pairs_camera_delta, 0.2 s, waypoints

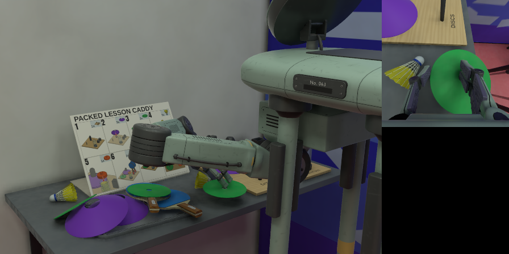R 98 179 1568, 55 70 46, 56 11 -82, 64. Base. Camera 643, 0 -97 -26

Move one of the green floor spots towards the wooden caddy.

position x=+0 y=+3 z=+1 rotation rx=-0.2 ry=-0.2 rz=-0.2 grip=-2 | base forward=+0 left=+0 turn_left=+0.0
